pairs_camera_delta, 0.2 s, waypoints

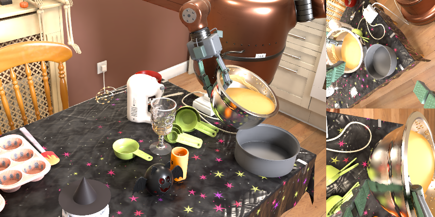R 185 -64 1384, 34 90 28, 80 -12 -58, 53. L 596 -114 1280, -67 57 47, 72 66 23, 138. Camera 857, 6 -86 -51

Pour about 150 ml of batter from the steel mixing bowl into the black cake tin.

R: position x=+0 y=-6 z=-2 rotation rx=-1.9 ry=+1.2 rz=-2.7 grip=-10 | L: position x=+0 y=-2 z=+1 rotation rx=-0.1 ry=+0.0 rz=+0.0
